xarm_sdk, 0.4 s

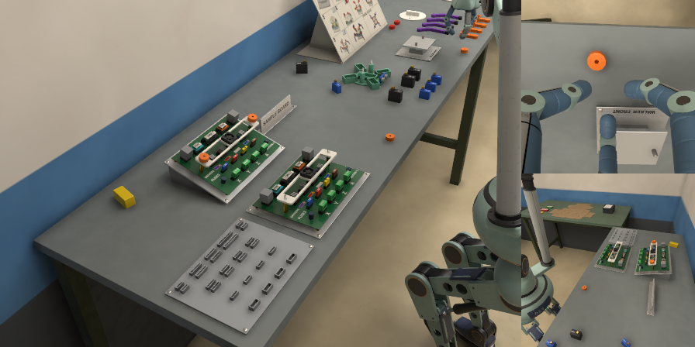R 457 -463 75, 0 1 -100, 19 98 1, 37, tips 0 -27 146, 23 13 146, -23 13 146. Base. Camera -500 1229 820, 64 -50 -59, -65 -76 -6
arm.set_servo_cartesian([457.3, -462.9, 75.1, 179.4, 0.1, 168.9])
arm.set_gripper_position(224)
arm.move_thumb(0.0, -27.2, 146.4)
arm.move_index(23.0, 13.3, 146.4)
arm.move_middle(-22.8, 13.0, 146.2)
base.move(0.0, 0.0, 0.0)

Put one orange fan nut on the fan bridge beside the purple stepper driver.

arm.set_servo_cartesian([458.7, -470.9, 62.1, 179.7, 0.6, 168.7])
arm.set_gripper_position(226)
arm.move_thumb(0.0, -27.3, 146.4)
arm.move_index(23.3, 13.5, 146.5)
arm.move_middle(-23.1, 13.2, 146.3)
base.move(0.0, 0.2, 0.0)
